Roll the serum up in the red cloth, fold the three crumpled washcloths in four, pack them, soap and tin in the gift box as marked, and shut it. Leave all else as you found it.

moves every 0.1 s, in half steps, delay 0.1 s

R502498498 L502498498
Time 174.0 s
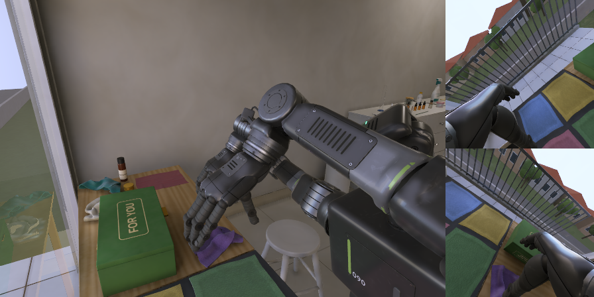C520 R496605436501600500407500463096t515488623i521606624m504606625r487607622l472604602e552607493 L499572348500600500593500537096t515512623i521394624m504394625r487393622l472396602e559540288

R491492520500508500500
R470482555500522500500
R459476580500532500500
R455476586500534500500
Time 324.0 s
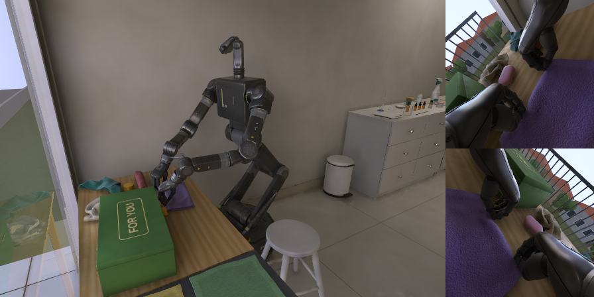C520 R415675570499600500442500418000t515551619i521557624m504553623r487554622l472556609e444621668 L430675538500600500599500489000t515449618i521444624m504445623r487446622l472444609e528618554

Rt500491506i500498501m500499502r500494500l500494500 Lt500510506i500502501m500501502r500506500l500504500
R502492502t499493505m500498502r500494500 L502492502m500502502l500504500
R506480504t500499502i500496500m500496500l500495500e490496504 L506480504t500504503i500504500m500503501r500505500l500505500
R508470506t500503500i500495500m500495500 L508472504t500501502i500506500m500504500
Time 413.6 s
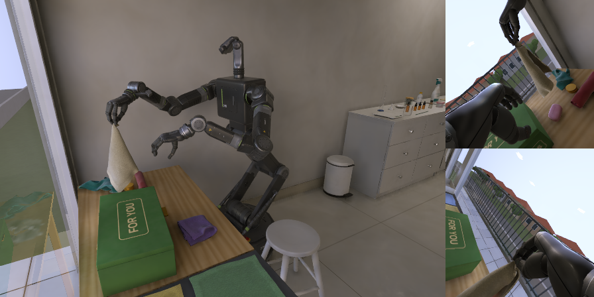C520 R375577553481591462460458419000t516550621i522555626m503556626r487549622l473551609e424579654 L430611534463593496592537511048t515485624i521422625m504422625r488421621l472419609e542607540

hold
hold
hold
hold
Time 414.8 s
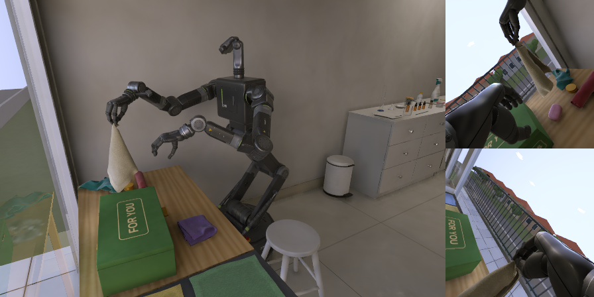C520 R375577553481591462460458419000t516550621i522555626m503556626r487549622l473551609e424579654 L430611534463593496592537511048t515485624i521422625m504422625r488421621l472419609e542607540

hold
hold
hold
hold
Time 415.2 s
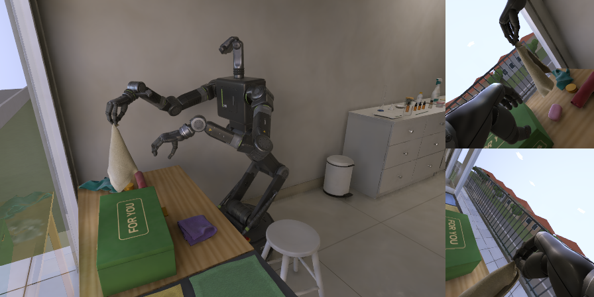C520 R375577553481591462460458419000t516550621i522555626m503556626r487549622l473551609e424579654 L430611534463593496592537511048t515485624i521422625m504422625r488421621l472419609e542607540

hold
hold
hold
hold
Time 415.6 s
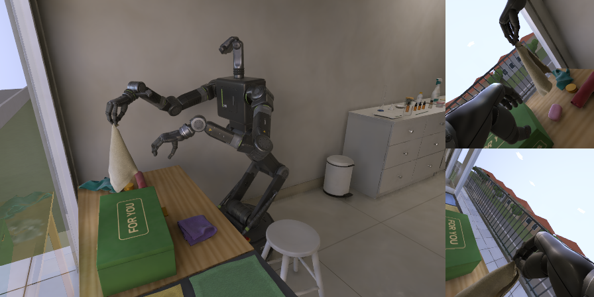C520 R375577553481591462460458419000t516550621i522555626m503556626r487549622l473551609e424579654 L430611534463593496592537511048t515485624i521422625m504422625r488421621l472419609e542607540

hold
hold
hold
hold
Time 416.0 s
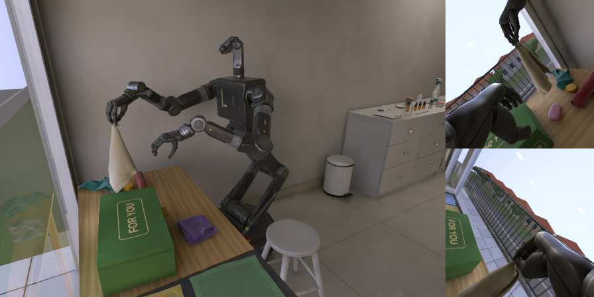C520 R375577553481591462460458419000t516550621i522555626m503556626r487549622l473551609e424579654 L430611534463593496592537511048t515485624i521422625m504422625r488421621l472419609e542607540

hold
hold
hold
hold
